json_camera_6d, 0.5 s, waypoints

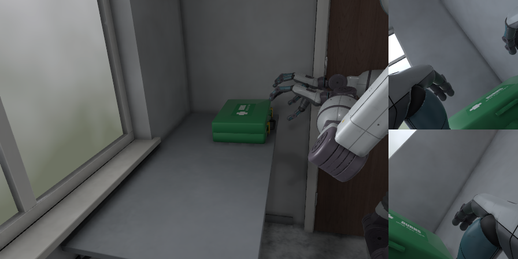R 457 -186 1470, -61 51 61, -63 -78 3, 95, tips 21 0 153, 30 116 154, 6 116 155. L 390 -100 1277, -61 52 60, 63 77 -3, 96, tips 22 0 153, 29 -116 155, 6 -116 155. Base. Camera 560, -9 -93 -36
{"right": {"position": [0.457, -0.186, 1.470], "rotation": [-0.484, 0.364, -0.796, -0.630, -0.776, 0.028], "gripper": 0.095, "thumb": [0.021, 0.000, 0.153], "index": [0.030, 0.116, 0.154], "middle": [0.006, 0.116, 0.155]}, "left": {"position": [0.390, -0.100, 1.277], "rotation": [0.482, -0.358, 0.800, 0.633, 0.774, -0.035], "gripper": 0.096, "thumb": [0.022, 0.000, 0.153], "index": [0.029, -0.116, 0.155], "middle": [0.006, -0.116, 0.155]}, "base": [0.000, 0.000, 0.000]}

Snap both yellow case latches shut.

{"done": true}
